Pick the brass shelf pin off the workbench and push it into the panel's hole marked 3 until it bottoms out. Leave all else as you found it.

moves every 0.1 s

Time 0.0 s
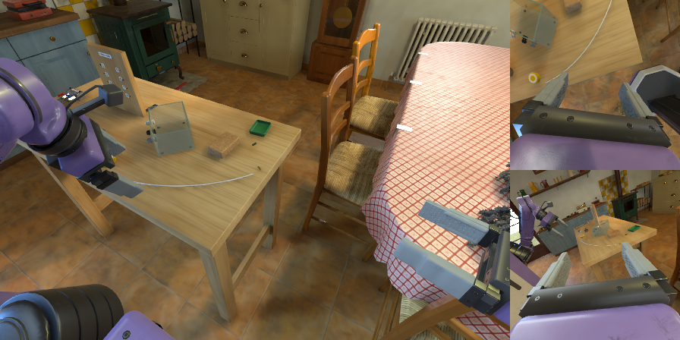C545 R554576293429508570570516569094e622557177 L439587330518590540553525419094e378592269

L500500500500500500495
L502501502500499500500
L505503504499497500494
L510506509498493499500
L516510514496489499495
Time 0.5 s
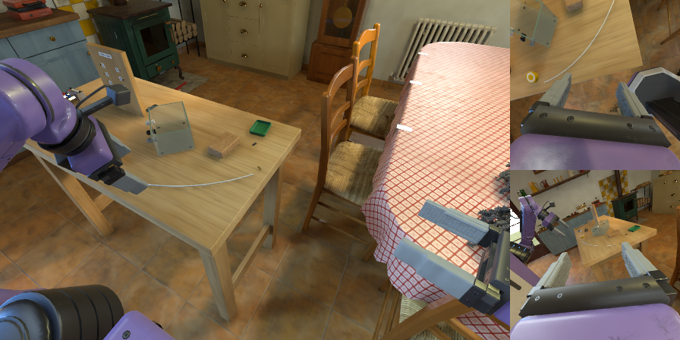C545 R554576293429508570570516569094e622557177 L441589332516591539557524421078e378590270

L522513520495484498500
L526516525494481498494
L529517527494479497500
L530518528494479498494
L531518527494479498500
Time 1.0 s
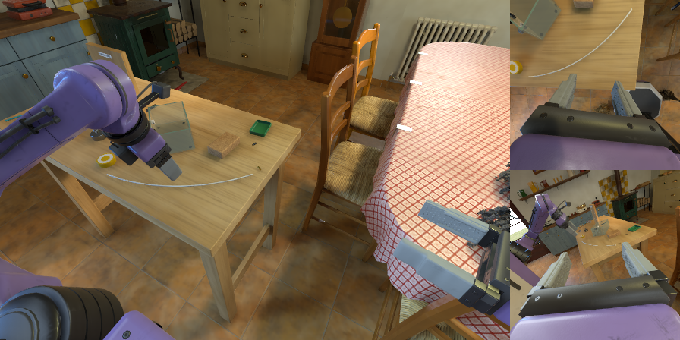C545 R554576293429508570570516569094e622557177 L453596343508594533578515440066e382581286

L531518527494479497495
L531518527494479497500
L531518527494478497494
L531518527494478498500
L531518528495478498495
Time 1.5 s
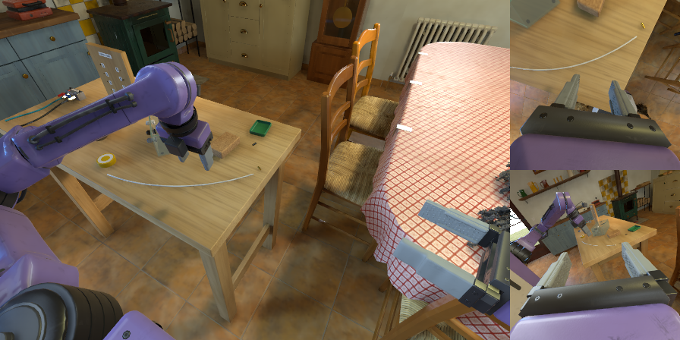C545 R554576293429508570570516569094e622557177 L467604355501597525595507468050e392575305

L531518528495479497500
L532517527494479497494
L532517527494479497500
L532517527494478497495
L532518527494478497500e537500525
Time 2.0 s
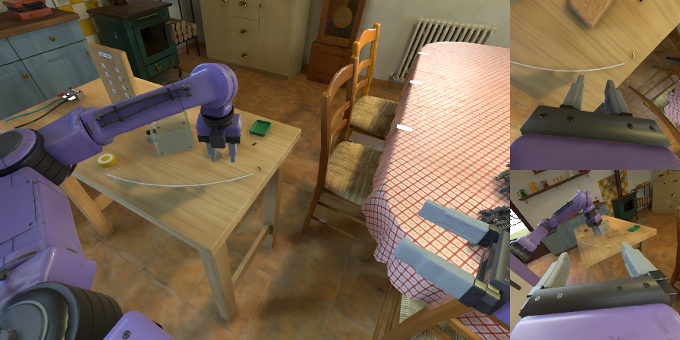C545 R554576293429509570570516569094e622557177 L481613367498599515600502500039e408572319

L531518527494478497494e538503523
L532518527494479497500
L532518527494479497500
L531517526495480498500
L529518525495480498500
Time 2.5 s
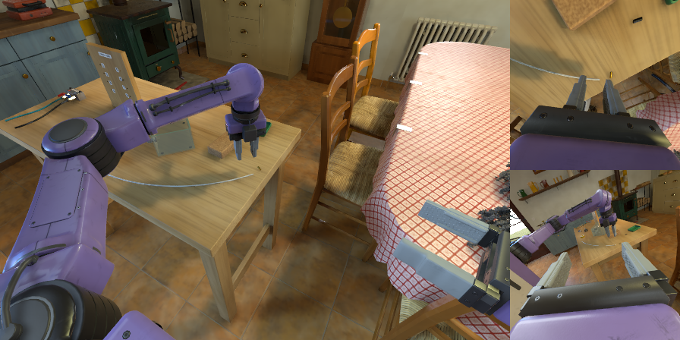C545 R554576293429509570570516569094e622557177 L495621379498600504595501532033e426573328

L525518521496484498500
L519517516497487498500
L512514510499492498500
L506510505
L502506502
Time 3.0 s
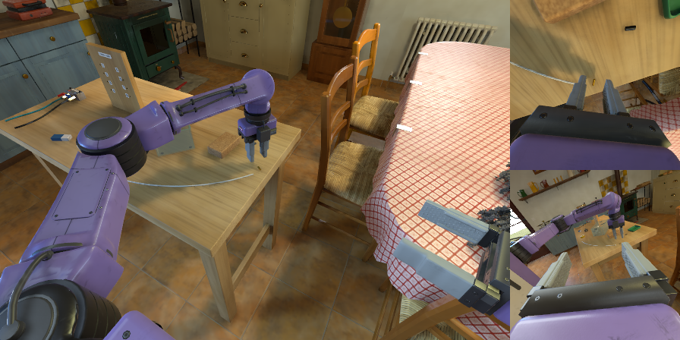C545 R554576293429508570570516569094e622557177 L502627385500600500589500547033e437574331

hold
L500501500500500500500
hold
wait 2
L499504500500500500490
L499509500500499500486
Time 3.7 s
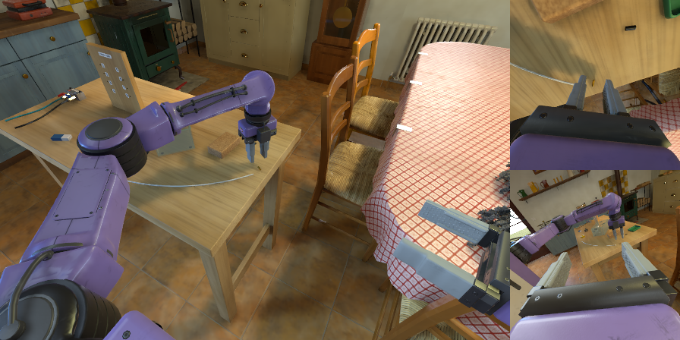C545 R554576293429508570570516569094e622557177 L502628385500600500588500547032e437575331

L499515500e500509501
L500518499
L500518499
L500514500
L500509500
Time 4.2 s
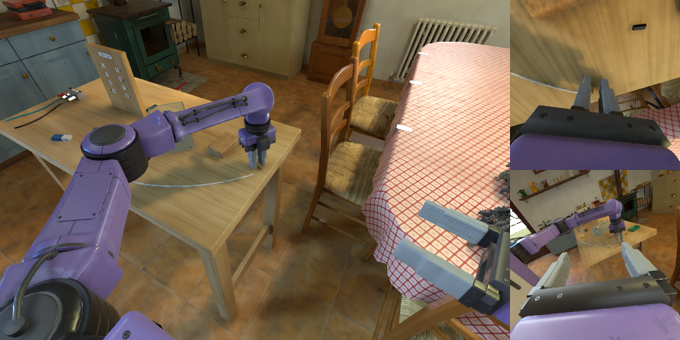C545 R554577293429508570570516569094e622557177 L502636385500600500588500547019e437578331

L500506500
hold
L500503500
hold
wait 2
L503500498500492500500
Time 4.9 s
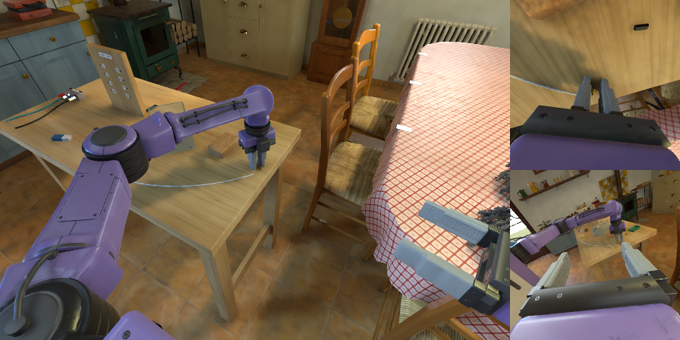C545 R554577293429508570570516569094e622558177 L502637385500600500588500547019e437579332

L506499497500485500497
L507498497500486500500
hold
L501498500500498500497
hold
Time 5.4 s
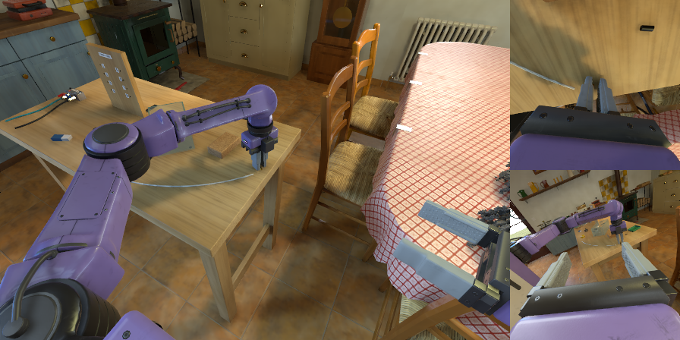C545 R554576293429508570570516569094e622557177 L503636384500600500580500560013e438577332

L499500500500500500497
hold
L500500500500500500497
hold
L500500500500500500497
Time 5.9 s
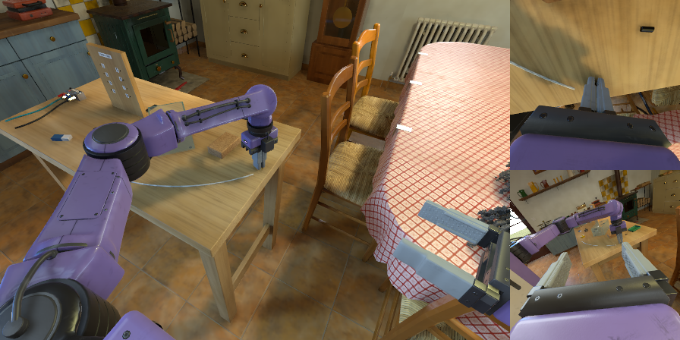C545 R554576293429508570570516569094e622557177 L503636384500600500580500560005e438577332

hold
hold
L500500500500500500508
L500502500
L500504500
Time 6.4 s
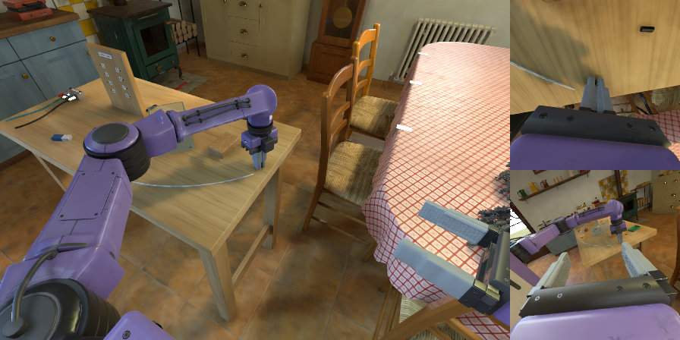C545 R554576293429508570570516569094e622557177 L503636384500600500580500560005e438577332

hold
hold
L500503500
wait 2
L500501500
L500500500500500500524
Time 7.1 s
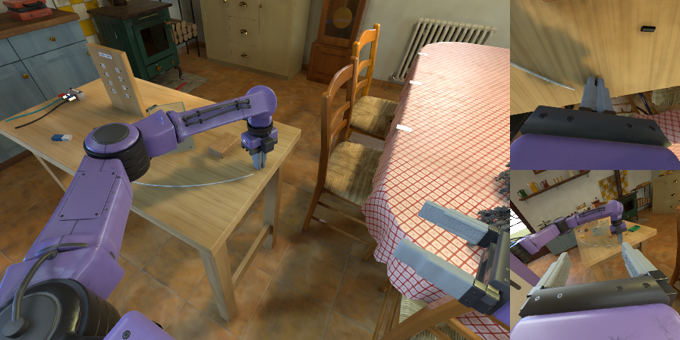C545 R554576293429508570570516569094e622558177 L504637384500600500580500560005e438578332

hold
L500500500
hold
L499499501
L498499503
L496499505
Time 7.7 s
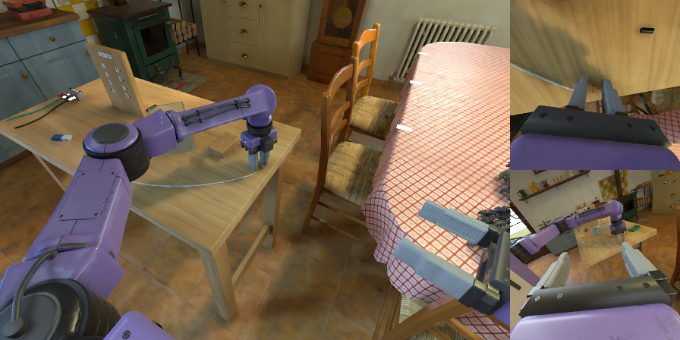C545 R554576293429508570570516569094e622557177 L503636385500600500580500560029e438577332

L497499504
hold
hold
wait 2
L500500500500500500497
L500500500500500500496
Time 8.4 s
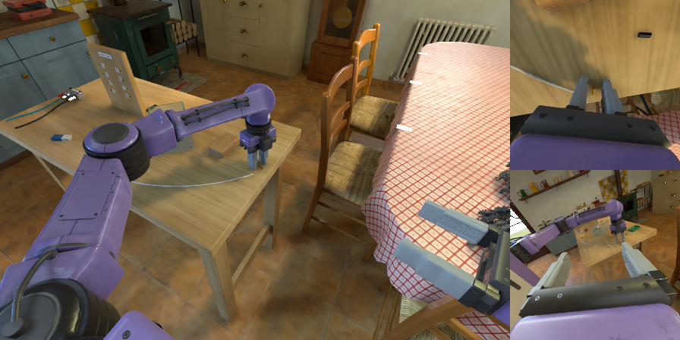C545 R554576293429508570570516569094e622557177 L502636385500600500580500560026e438577331

L500500500500500500497
hold
L500500500500500500497
hold
L499500500500500500497
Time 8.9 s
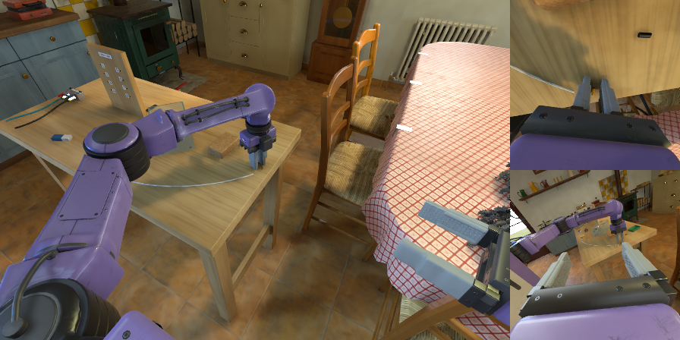C545 R554576293429508570570516569094e622557177 L502636385500600500580500560020e438577331

hold
L500500500500500500497
hold
L500500500500500500497
hold
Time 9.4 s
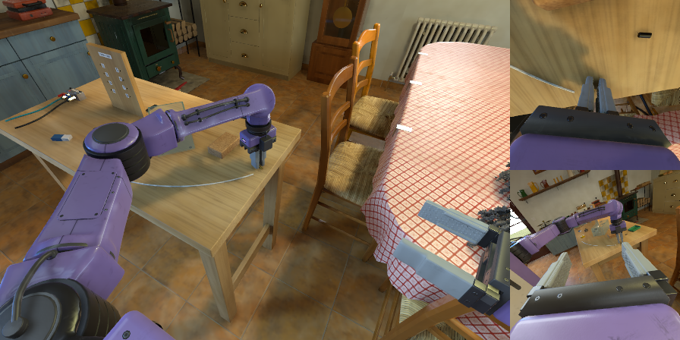C545 R554576293429508570570516569094e622557177 L502636385500600500580500560011e438577332

L500500500500500500497
hold
L500499500500500500497
hold
hold
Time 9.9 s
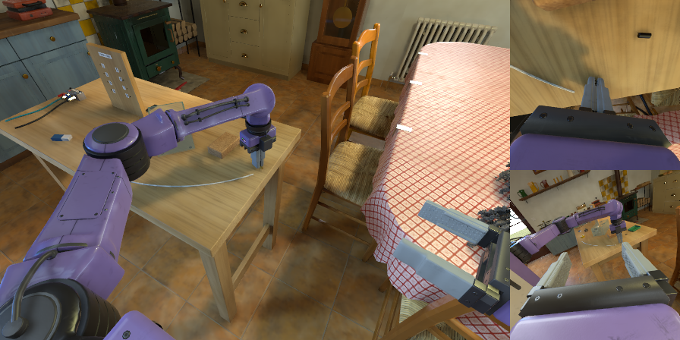C545 R554576293429508570570516569094e622557177 L502636385500600500580500560004e438577331

hold
L500502500
L500504500500500500508
L500505500e499506500
hold
hold
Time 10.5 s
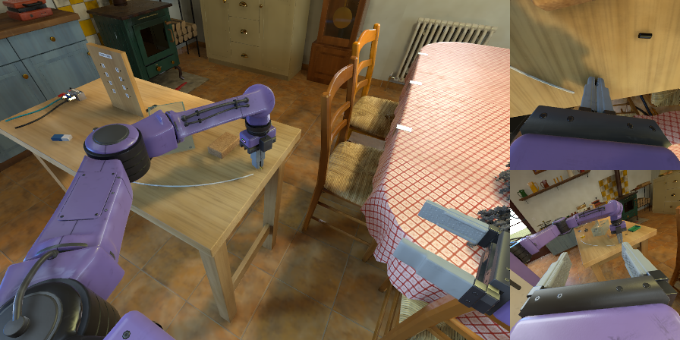C545 R554576293429508570570516569094e622557177 L502636386500600500580500560005e438578332

hold
L500500499500500500490
L499495499
L497485497501500500500
L494473496502500501500
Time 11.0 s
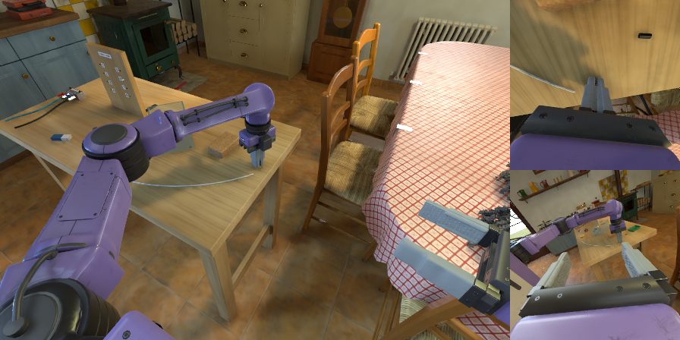C545 R554576292429508570570516569094e622557176 L502635385500600500580500560004e437577331

L490462492503500501500
L485456489504500502500
L477456487506500502500e471484491
L470459485507500503500e466487488
L461467484509500504500e459493484
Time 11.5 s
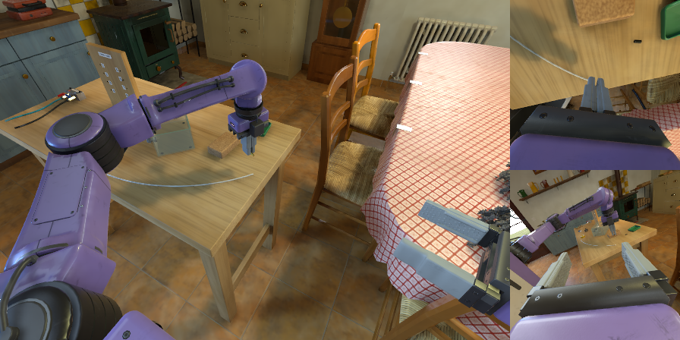C545 R554576293429508570570516569094e622557177 L494617380498600509580496559004e426570328

L455472483510500504500
L449478483510500504500
L447480482510500504500
L445482482511500505500
L446482482511500505500
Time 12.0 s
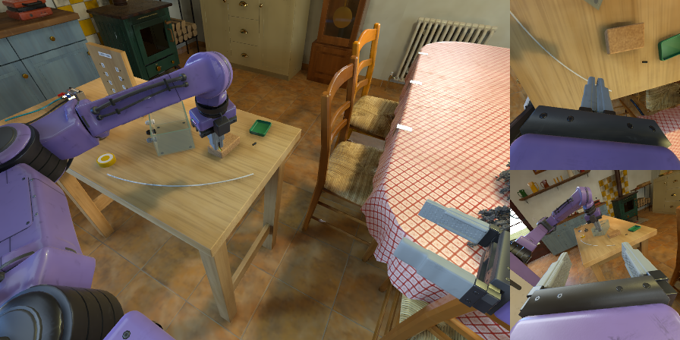C545 R554576293429508570570516569094e622557177 L473606373493596525581491558004e406570317

L446481482511500505500
L447481483511500504500
L450483484510499504500
L456485486509499504500
L468489489506499503500
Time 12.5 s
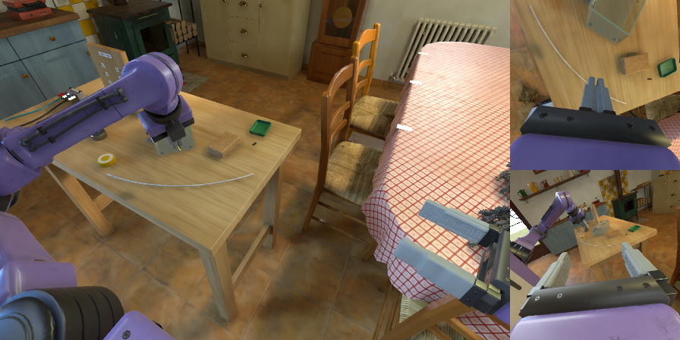C545 R554576293429508570570516569094e622557177 L450598365487590541581486557004e390576301

L478492493504500502500
L489496497
L495498499501500501500
hold
hold
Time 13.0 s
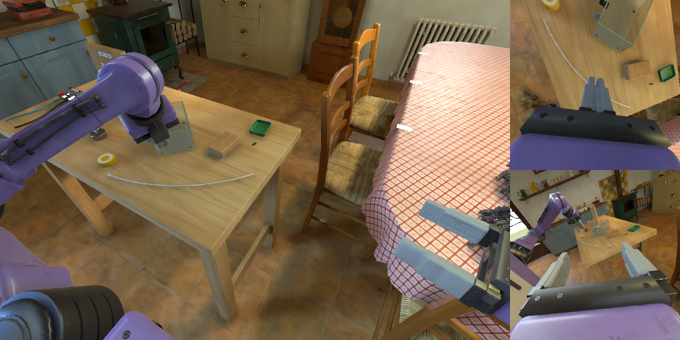C545 R554576293429508570570516569094e622557177 L444596363485588545581485556004e387579297

B500500501
B497500510
B491500527
L498500499 B484499546
R497499499 B479499560
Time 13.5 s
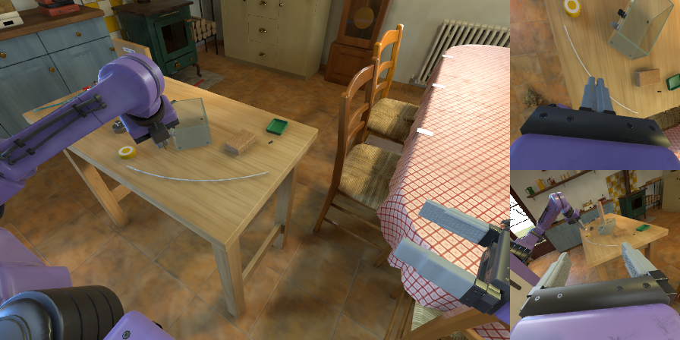C545 R554576292429508570570516569094e621557174 L444596363485588544581486556004e389579300

B476499567
L499499499 B477499567
R501500500 B479499562
B484499549
B489500530
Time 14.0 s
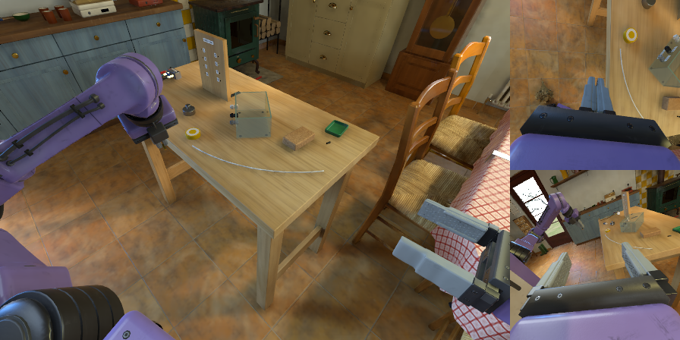C545 R554576293429508570570516569094e623557176 L444596363486588545581485556004e388579298

R501500500 L502500501 B495500510
R503501500 L504501502 B494500495
B489500484
B482500476
B475501468
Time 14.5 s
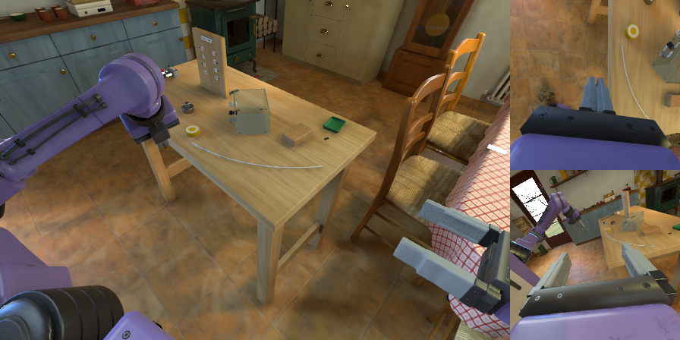C545 R554576292429508570570516569094e622557176 L444596363485588544581486556004e386578296

L499498498 B467501460
R500499499 L501499499 B460502453
R500499498 B455502447
B450503439
B445503433
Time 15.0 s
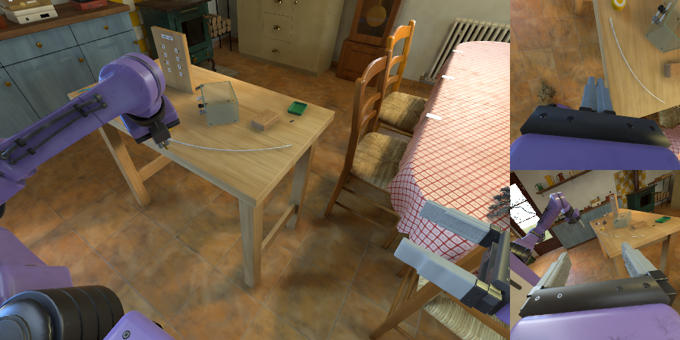C545 R554576292429508570570516569094e624557182 L444596363485588545581485556004e386578296

R500500499 L500500500 B440504427
B435504424
B432505419
B429505416
B428506412
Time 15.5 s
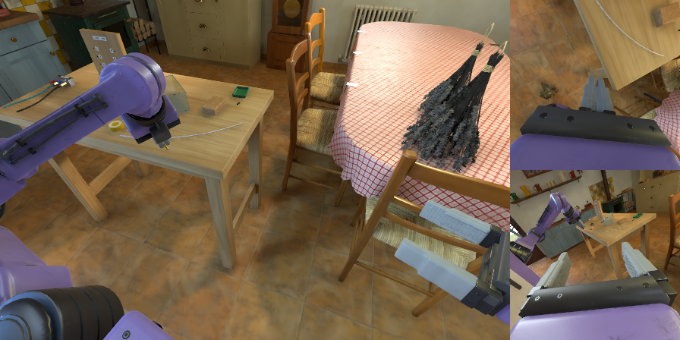C545 R554576292429508570570516569094e625557183 L445596364485588545581485556004e386578297

L500500500500501500500 B426506412
B426506410
B425506412
R499499500 B426506412
B428506414
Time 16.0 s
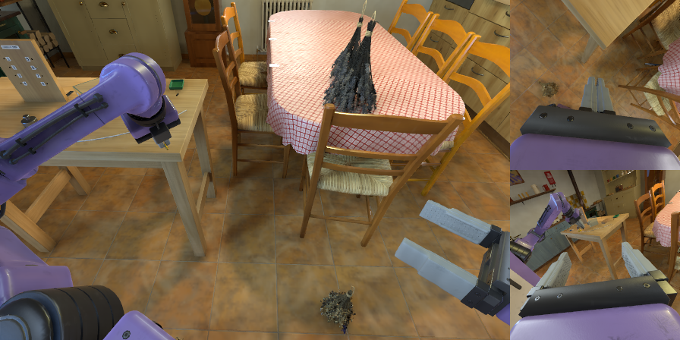C545 R554576292429508570570516569094e625557184 L445596364485588545582485555004e386578297

B430506416
B433506420
B436505425
B440505430
L499501501 B444504436
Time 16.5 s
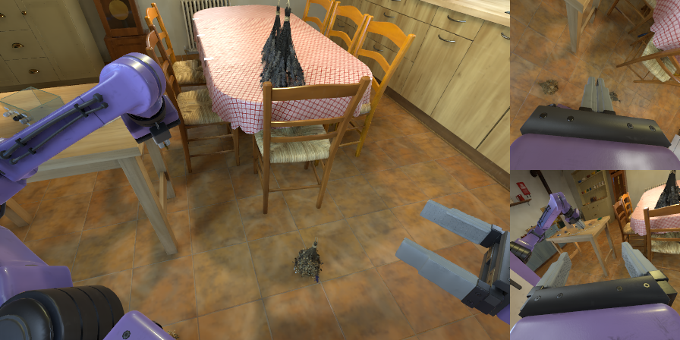C545 R554576292429508570570516569094e624557182 L445596364486588545582485555004e386578297

B450504441
L499500501 B456503449
R499501502 B462503456
L499500501 B468502465
B475502472
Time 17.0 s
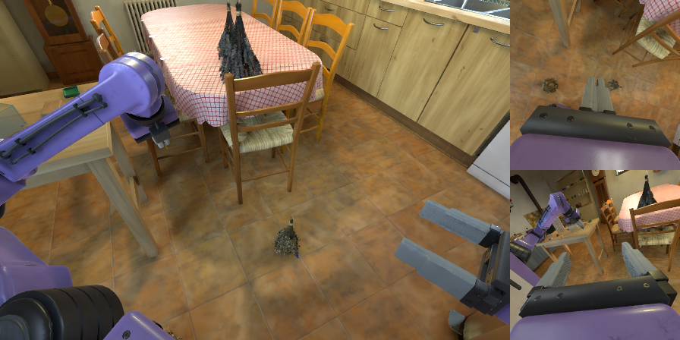C545 R554576292429508570570516569094e623557179 L445596364486588545582485555004e387578297

L499501501500499500500 B482501482
B490501489
R500500502 L499501501
L500501501
hold
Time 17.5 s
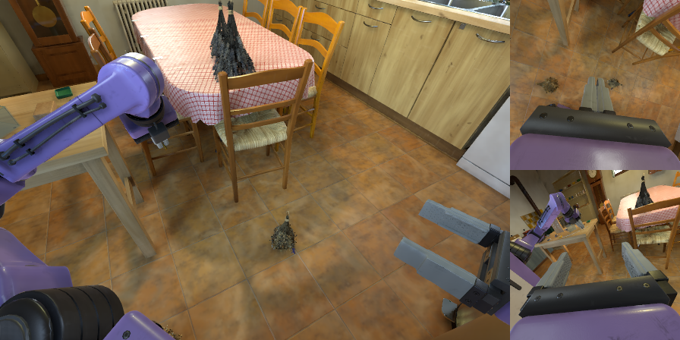C545 R554576292429508570570516569094e622557176 L444596363485588545581485556004e387579296

R500500500
hold
hold
hold
hold
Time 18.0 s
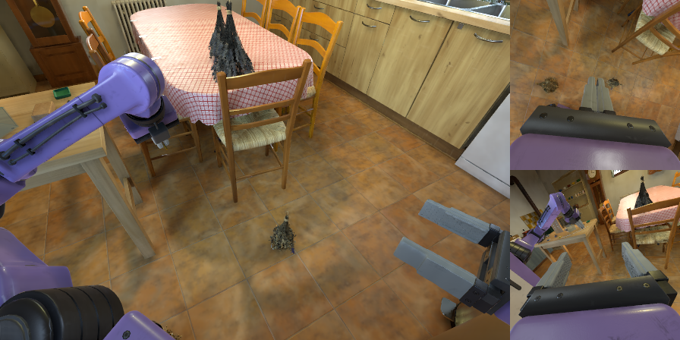C545 R554576293429508570570516569094e622557177 L444596363485588545581485556004e387579297

hold
B500500500
B500500502
B500500505
B500500510
B500500515
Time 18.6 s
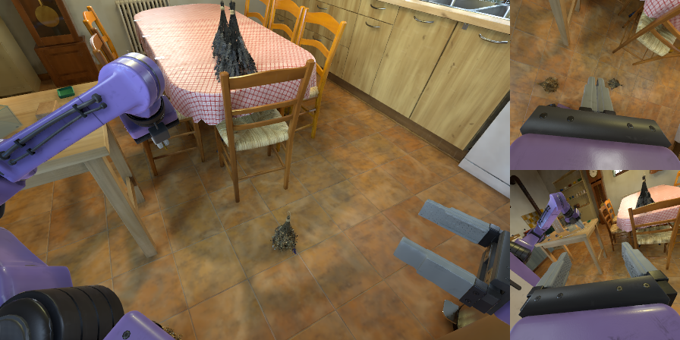C545 R554576293429508570570516569094e622557176 L444596363485588545581485556004e387579297

B500500519
B500500524
L499500500 B500500528
B500500533
B500500537
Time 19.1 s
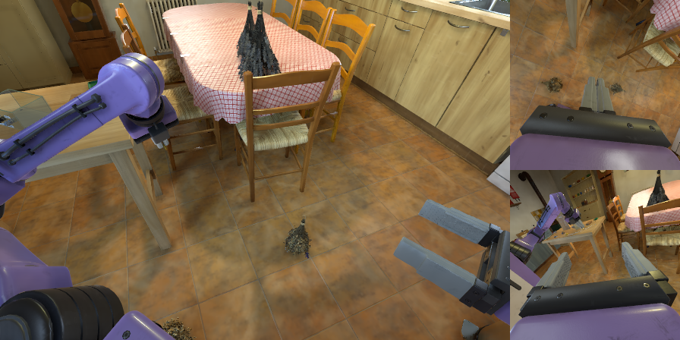C545 R554576293429508570570516569094e622557175 L444596363485588545581485556004e388579298

R499500500 B500500542
B500500546
B499500550
L499500499 B499500553
B499500558
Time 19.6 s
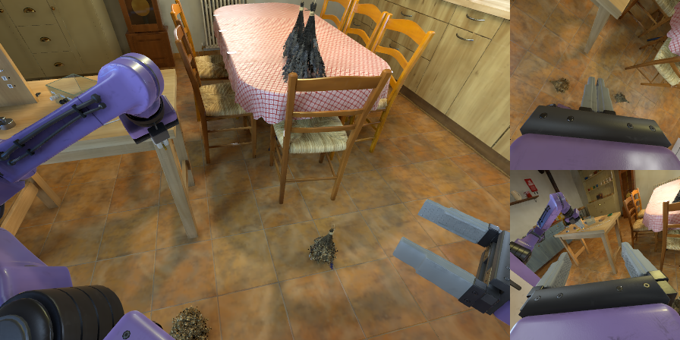C545 R554576293429508570570516569094e621557174 L444596363485588545581485556004e388579299

B500500562
R500500501 B500500565
B500500568
B499500571
B499500575
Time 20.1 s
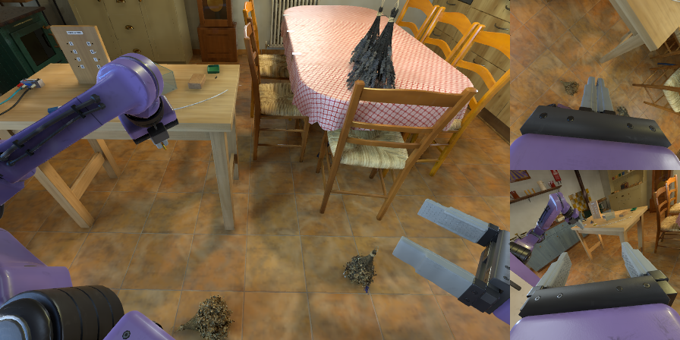C545 R554576293429508570570516569094e621557174 L444596363485588545581485556004e389579299

B499500577
L499500500 B500500580
B500500582
B500500585
B499500587
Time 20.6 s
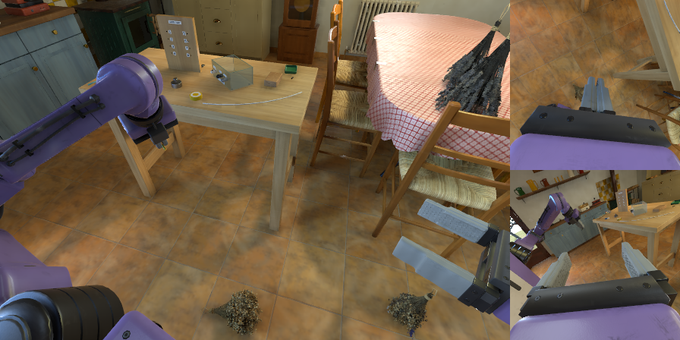C545 R554576293429508570570516569094e621557173 L444596363485588545581485556004e389579299

B499500589
B499500590
R499500500 B500500591
B500500593
B499500594
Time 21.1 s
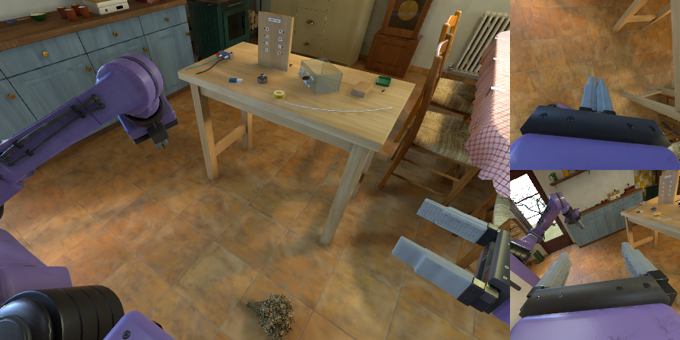C545 R554576293429508570570516569094e621557173 L444596363485588545581485556004e389579300

B499501594
L499499499 B499501595
B500501595
B499501595
B500501594
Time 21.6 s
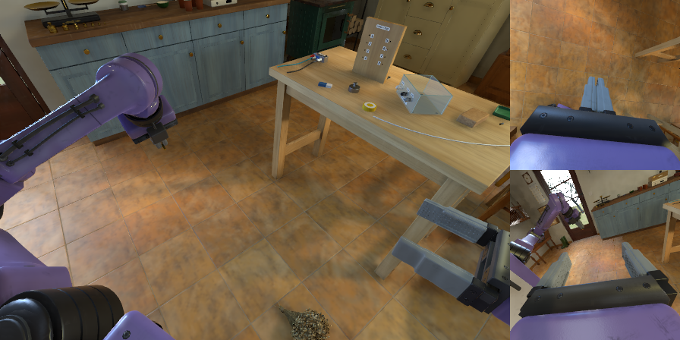C545 R554576293429508570570516569094e621557173 L443596363485588545581485556004e389579299

B499501594
B500501593
B499501592
B499501591
B499501590
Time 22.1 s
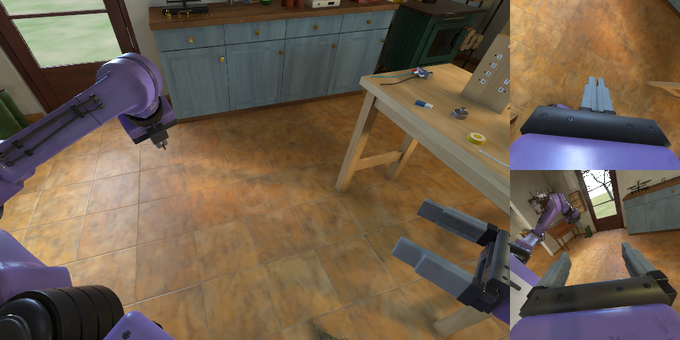C545 R554576293429508570570516569094e621557173 L443596363485588545581485556004e389579299

B499501588
B499501586
B499501583
B500501582
B499501578
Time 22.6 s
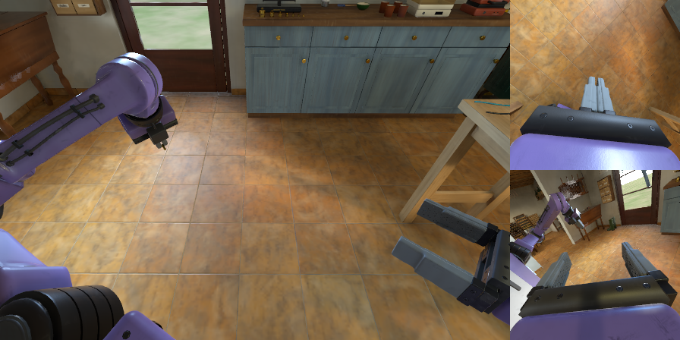C545 R554576293429508570570516569094e621557173 L443596363485588545581485556004e389579299

L501500500 B499501575
B499501572
B499501570
R501500500 B499501566
B499501563
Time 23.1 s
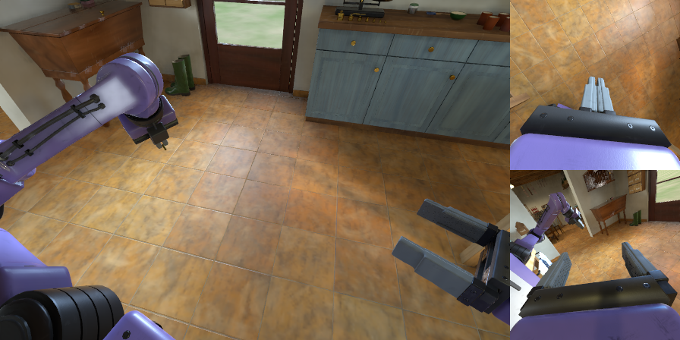C545 R554576293429508570570516569094e621557174 L444596363485588545581485556004e388579299

B499501560
B499501555
B499501551
L501500500 B499502547
B499502543
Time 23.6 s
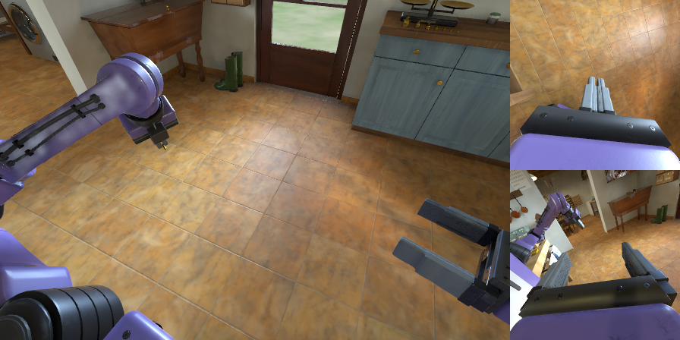C545 R554576293429508570570516569094e622557175 L444596363485588545581485556004e388579298

B499502539
B500502535
B500502530
R501500499 B499502525
B499502520
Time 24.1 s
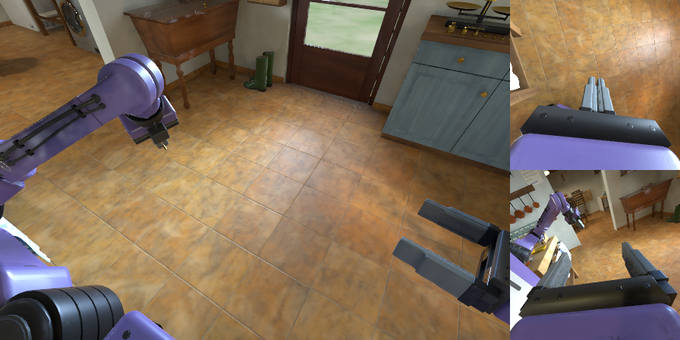C545 R554576293429509570570516569094e622557176 L444596363485588545581485556004e387579297

L501499500 B499502517
B500502512
B500502506
L501500500 B502502503
B511502500
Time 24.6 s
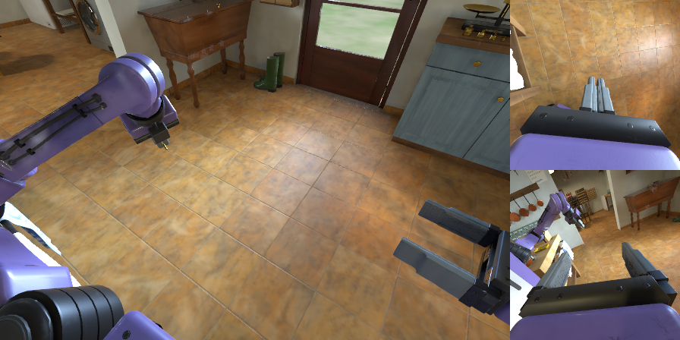C545 R554576293429508570570516569094e622557176 L444596363485588545581485556004e387579297

B527502498
B543501493
B554500486
B560500487
B562499489
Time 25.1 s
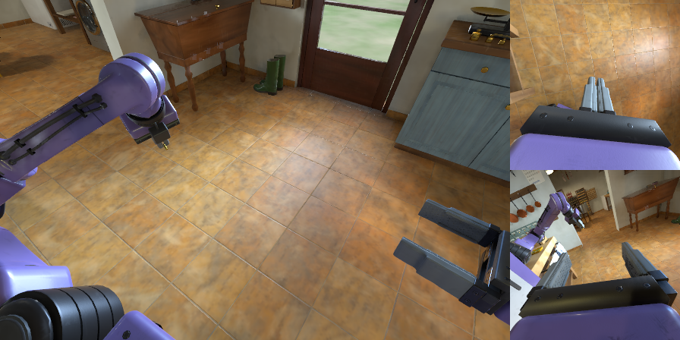C545 R554576293429508570570516569094e620557174 L444596363485588545581486556004e385579294

B558499489
B548499490
B534499492
B518499493
B508499493
